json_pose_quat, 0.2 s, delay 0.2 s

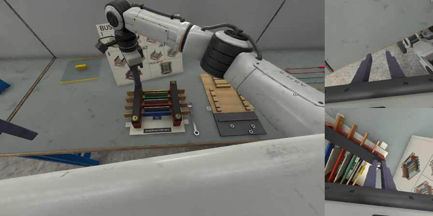R 539 54 82, 0 0 -100, 95 31 0, 12. L 310 390 141, 0 0 -100, -39 -92 0, 41. Base. Camera 138 -9 470, 52 -7 -85, -14 -99 0
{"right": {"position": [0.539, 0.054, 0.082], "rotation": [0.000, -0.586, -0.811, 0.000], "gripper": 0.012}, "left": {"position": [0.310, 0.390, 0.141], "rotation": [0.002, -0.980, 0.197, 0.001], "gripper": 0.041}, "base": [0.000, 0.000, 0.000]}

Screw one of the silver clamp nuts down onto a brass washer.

{"right": {"rotation": [0.000, -0.737, -0.676, 0.000], "gripper": 0.027}, "left": {"rotation": [0.002, -0.980, 0.197, 0.002]}}
